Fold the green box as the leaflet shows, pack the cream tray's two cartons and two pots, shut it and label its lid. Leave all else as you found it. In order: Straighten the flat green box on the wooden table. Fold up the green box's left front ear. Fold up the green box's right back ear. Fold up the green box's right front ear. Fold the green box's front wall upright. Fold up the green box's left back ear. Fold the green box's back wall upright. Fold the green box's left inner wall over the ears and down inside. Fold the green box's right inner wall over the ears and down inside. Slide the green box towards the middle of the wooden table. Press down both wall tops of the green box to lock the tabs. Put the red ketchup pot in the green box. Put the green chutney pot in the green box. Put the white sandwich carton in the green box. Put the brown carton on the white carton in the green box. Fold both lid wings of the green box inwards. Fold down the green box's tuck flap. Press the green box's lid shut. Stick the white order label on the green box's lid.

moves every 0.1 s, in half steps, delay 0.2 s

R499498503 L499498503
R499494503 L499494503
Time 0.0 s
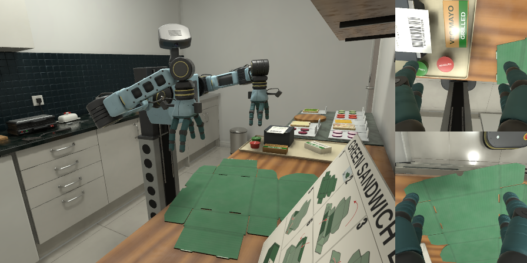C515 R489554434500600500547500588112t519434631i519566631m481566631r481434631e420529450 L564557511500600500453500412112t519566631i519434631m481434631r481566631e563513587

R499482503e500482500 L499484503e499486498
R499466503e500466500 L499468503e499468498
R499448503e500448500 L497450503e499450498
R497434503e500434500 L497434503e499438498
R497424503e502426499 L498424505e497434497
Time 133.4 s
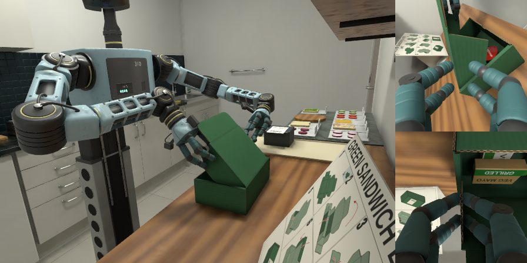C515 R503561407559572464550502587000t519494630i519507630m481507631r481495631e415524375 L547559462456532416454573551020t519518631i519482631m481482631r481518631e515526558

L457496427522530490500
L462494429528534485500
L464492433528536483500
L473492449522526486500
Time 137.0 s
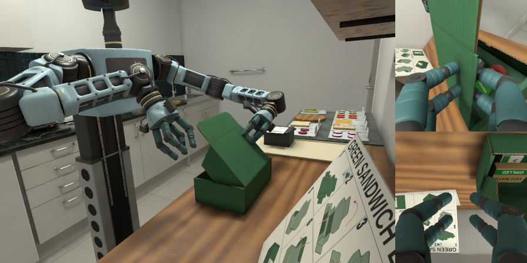C515 R487548397548582470552501586023t519480631i519520631m481520631r481479631e400515369 L538559444438543434467562571002t519510628i519491628m481495628r481512629e520524536

R577396551530498544500e663438533
R585410594526498539500e663416546
R587434628517498530500e655404563 Le499502494
R586456650510500517500e642418579
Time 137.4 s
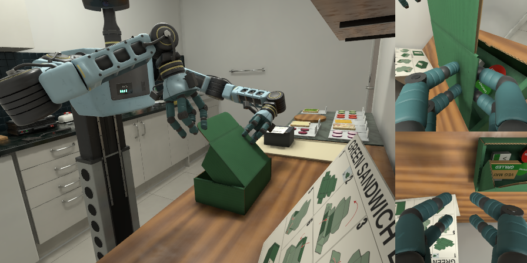C515 R495535394528594483552500585023t519480631i519520631m481520631r481479631e415507370 L538559444438543434467562571002t519510628i519492628m481495628r481512629e520524536

R572486663504502509500
R550516668 Lt500480489i500533476r500465474
R526538653
R504550627
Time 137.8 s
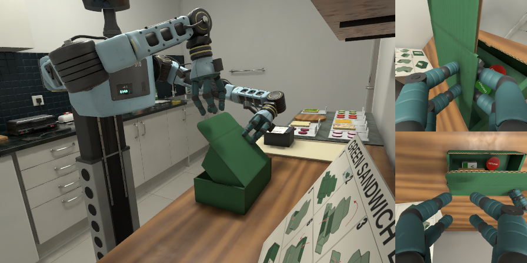C515 R509526419514599491551501586023t519480631i519520631m481520631r481479631e439494381 L538559444438543434467562571002t519510628i519491628m481495628r481512629e520524536

R486554592
R472554560500500496500
R466550537499500494500
R467548523498500495500
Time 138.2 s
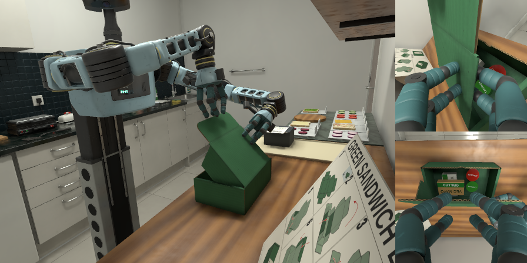C515 R510534439515598490552501585023t519480631i519520631m481520631r481479631e449496391 L538559444438543434467562571002t519510628i519491628m481495628r481512629e520524536

R472548517497498493500
R477554512497498493500m500500501
R484556507494500492500 Li500531477
R488560503494500492500 Li500530479
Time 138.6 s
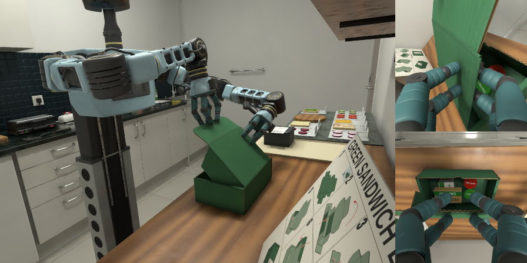C515 R506540442518598489552500586023t519480631i519520631m481520630r481479631e449500391 L537559444438543434468562571002t519511629i519493628m481495628r481512629e520524536

R496558500493500490500
R502558495493500490500e495518498
R509554492493500488500m500502502
R512550488493500488500
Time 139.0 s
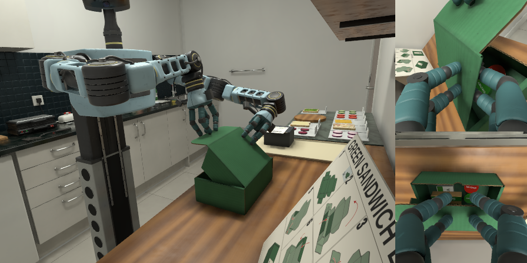C515 R505548443523596486551500586023t519480631i519520631m481519631r481479631e447504390 L538559444438543434468563571002t518512629i519494628m481495628r481512629e520524536

R516544486491500484500
R520540485488500483500m500502501
R516530486489500485500
R509520492493500490500r500500501
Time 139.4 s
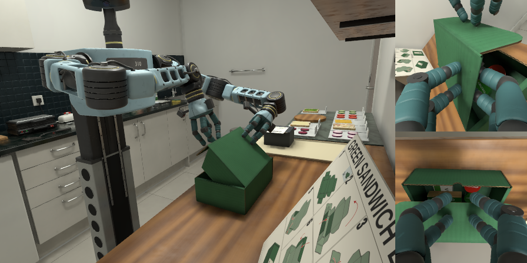C515 R507557442531593482551500586023t519480631i519520631m481519632r481480631e447506389 L538559444438543434468563571002t518512629i519494628m481495628r481512629e520524536

R504510494m500503500
Rr500500501
hold
Rm500499500
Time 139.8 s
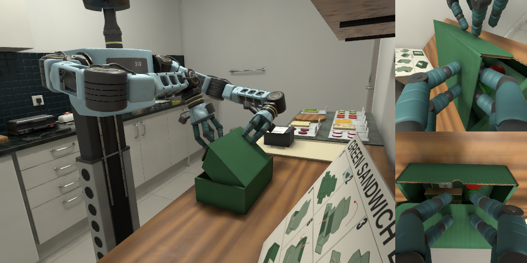C515 R509560441536591478551500586023t519480631i519520631m481521632r481480631e447507389 L538559444438543434468563571002t518512629i519494628m481495628r481512629e520524536

hold
R501512502499502498500 L494500501498502496500
R502528510498506495500r500499501 L491504504496502491500
R501542513497506493500 L485510506491500484500
R497548512494504492500r500499501 L483518510486500478500
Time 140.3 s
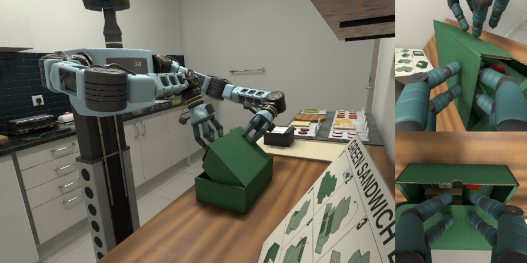C515 R509560441536591478552500586023t519480631i519520631m481521632r481481631e447508390 L538559444438543434468563571002t518512629i519494628m481495628r481512629e520524536

R493548510494502492500m500500499 L479522512483500472500
R490542507494502492500 L479522512483502470500e493510543
R491534504497500493500 L480522509483502472500e491508539
R492524501498500495500 L482522508484502474500
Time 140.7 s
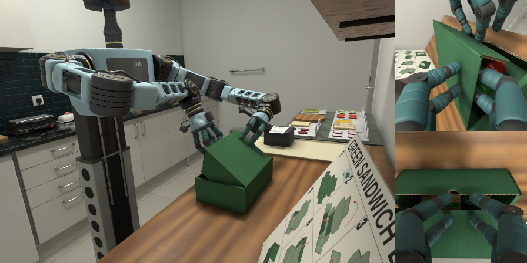C515 R509567443539588474554501584023t519480631i519520631m481519631r481479632e448511392 L536561445443544431475571566002t518512629i519493628m481495628r481512629e519526541

R496514500 L485520506486500478500
Rr500501499 L487518506488500479500
R491492504m500501501 L491514504
R481478511 L493508503
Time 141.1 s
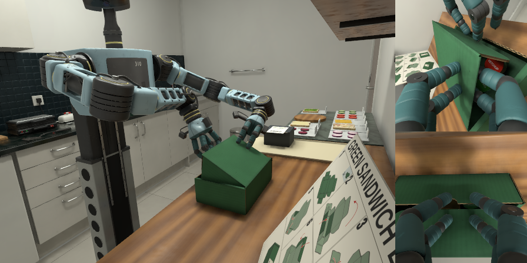C515 R508571444542587473554500584023t519480631i519520631m481520631r481479632e448513393 L534564446449545427485579559002t519511629i519493628m481495628r481512629e517527547

R479448512 L495504502498502495500
R485414506e506460493
R514384483502500504500 Lr500464473
R550370450506500508500 L496502500501500497500
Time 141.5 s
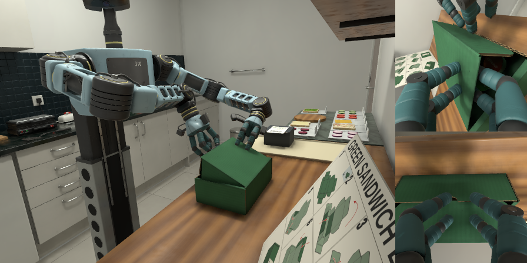C515 R506567445542586473554500584023t519480631i519520631m481520631r481480631e448513393 L534566447451545426489581557002t519511629i519493628m481495628r481512629e516528549

R576406429507500510500
R587470425
R569526443
R542554466
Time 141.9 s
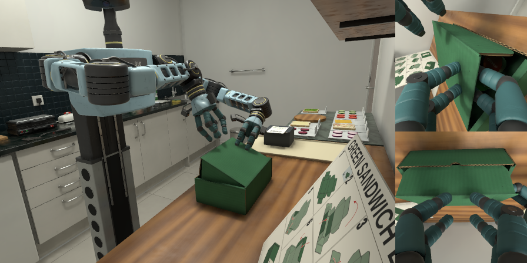C515 R514551438538589475554500584023t519480631i519520631m481521631r481480631e448504390 L534566447451545425489582557002t519511629i519493628m481495628r481512629e516528549

R515550485
R502534495
hold
hold
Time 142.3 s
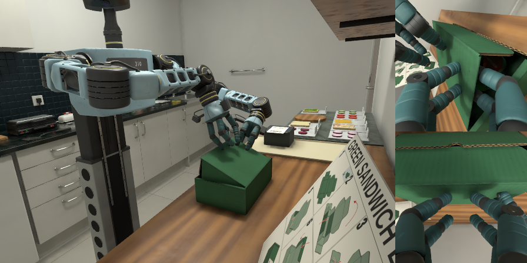C515 R521557433537589475554501584023t519480631i519520631m481521631r481480631e448506391 L534566447451545425489581557002t519511629i519493628m481495628r481512629e516528549

Ri500501500
R496504500
Rt500499500
Ri500501500
L497496499i500529479
L498496496
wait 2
Ri500502500
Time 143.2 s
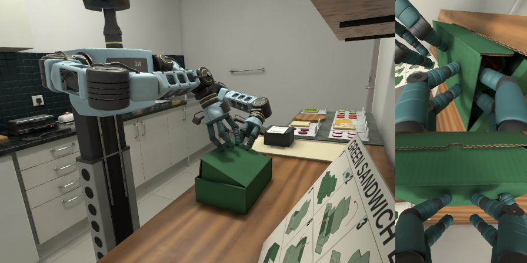C515 R521558433538589475554500584023t518480631i519519631m481521631r481480631e448507390 L533566447451545425489582557002t519511629i519493628m481495628r481512629e516528549

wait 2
R495506502 L497496499t500484492i500521487m500524484r500472483
L497494499t500495498i500507497m500508496r500491496
Ri500502501 L500492500t500501500i500499500m500499500r500501500
L504490505t500503500i500496500m500496500r500503500
Rt501499501 L514488516t500504500i500493501m500493501r500504500
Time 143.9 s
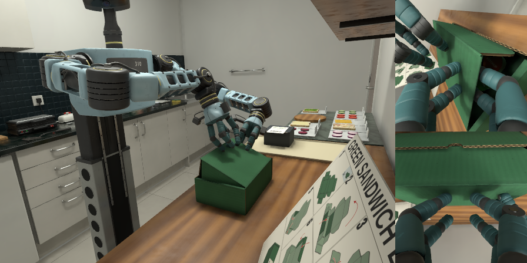C515 R521558432538589475554500584023t518480631i519520630m481521631r481480631e448507390 L534566446451546426489582557003t519513629i519493628m481495628r481514629e516528549

Ri500503501 L523488532t500508500i500487502m500485502r500507500
L535488550t500508500i500488502r500508500
R495506502i500502501 L545486563t500507501i500491502m500490502r500507501
R493512503 L558476577t500504501i500495501m500494501
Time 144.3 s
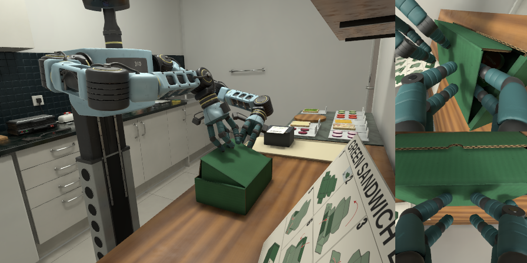C515 R521558432538589475554500584024t519481631i519520631m481521631r481480631e448507391 L536565449451546426490581557021t519522630i519485629m481485630r481522630e516528550

R489520505i500500501 L564470581t500499501i500497501r500499501e508474518
R487528506i500499500 L550472563t500497500r500497500
R485536506i500498499
R485540506t500499500
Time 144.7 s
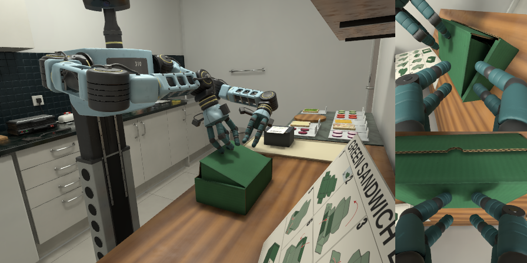C515 R521560433538589475554500584026t519480632i519522632m481521631r481480631e448508391 L545561461451546426489581557031t519526631i519478631m481478631r481526631e517525554

R487542506 Lt500499500
R489538505
R492534501e499510503
R494528501
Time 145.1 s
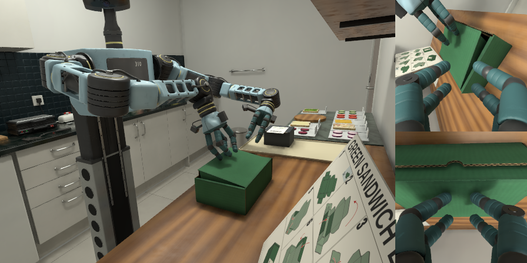C515 R519566434538589475554500584024t519480631i519520631m481521631r481480631e447510391 L548560464451546426489581557029t519523631i519478631m481478631r481524631e517523555

R496522500
hold
hold
hold
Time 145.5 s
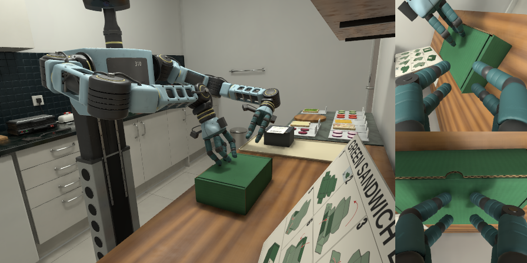C515 R518571434538589475554501584024t519479631i519520631m481521631r481480631e447512391 L548560464451546426489581557029t519523631i519478631m481477631r481524631e517523555

hold
R497484499t500494499i500506500m500505499r500494500 L517504530520506485500t500506500i500493500m500493500r500505500
R497462499t500480499i500518500m500517500r500482500 L537508560539514470500t500517500i500482500m500482500r500517500
R497428499t500481499 L555512585555518456500
R489406496502500499500t500488500i500513500 L562514595563520450500
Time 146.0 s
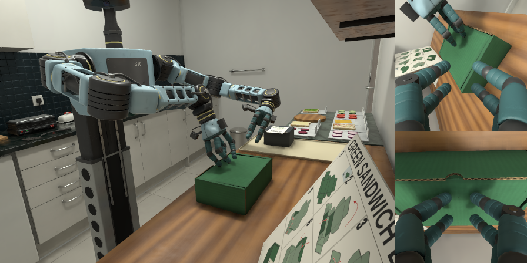C515 R518571434538589475554501584024t519479631i519520631m481521631r481480631e447512391 L548560464451546426490581557029t519523631i519477631m481477631r481524631e517523555

R457414471512498501500t500498501 L565516598565522449500
R417436440522496501500t500501501 L566516600567522449500t500502500
R383460412532494503500t500501500e358490392 L565516598567522449500
R366470399537492504500e323490392 L562514595569522448500e511458491
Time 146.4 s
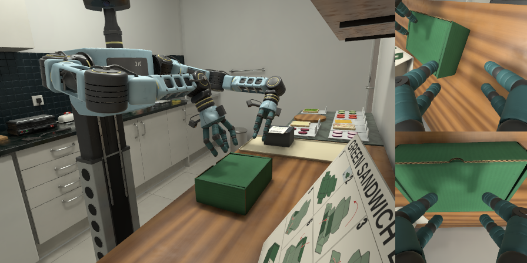C515 R518561434538589476554500584059t519461631i519536631m481536632r481464631e446508389 L556563477458573447512563577062t519539631i519461631m481461631r481539631e520515555

R359474398537492505500e302486408 L562516595569522448500
R360476400537492505500e291480433 L561518598568522446500
R361476402537492505500 L561520598566522447500
R362476401539494505500 L559522594566522447500
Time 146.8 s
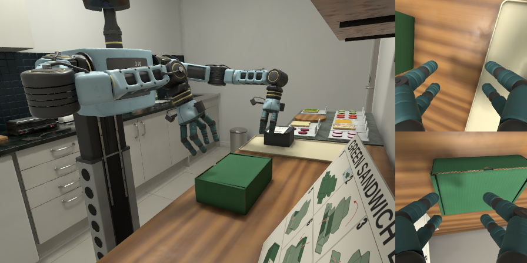C515 R499553420537593494551485585060t519462631i519538631m481537631r481462631e421506372 L568567494480597485536521591064t519541631i519460631m481460631r481540631e522509554

R360476400539494505500 L556524591566522447500
R366478404537494504500 L550524585563520450500
R401482430528496503500 L536518563547516464500
L521510537530510478500
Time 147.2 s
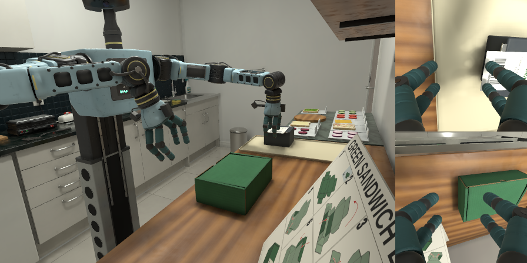C515 R478550405535593515548469582060t519462631i519538631m481537631r481462631e388502367 L578571510507597521546478586065t519541631i519460631m481460631r481540631e522507555

R478494486507498501500 L509504516513504490500
hold
R497500499
hold
